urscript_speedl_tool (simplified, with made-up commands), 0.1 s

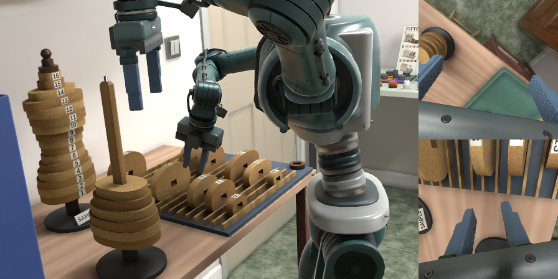R -77 481 1278, -24 95 22, 89 30 -34, 33. L -119 186 846, 0 100 0, -16 0 -99, 110. Base. Camera 654, -2 31 95, 100 8 0

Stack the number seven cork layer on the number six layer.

right: speedl(in_tool([0.093, 0.040, 0.029, -0.55, 0.37, 0.27]), a=5)
right: rq_move(179)
left: speedl(in_tool([0.000, 0.000, 0.000, 0.00, 0.00, 0.00]), a=5)
left: rq_move(0)
set_base([0.000, 0.000, 0.00])
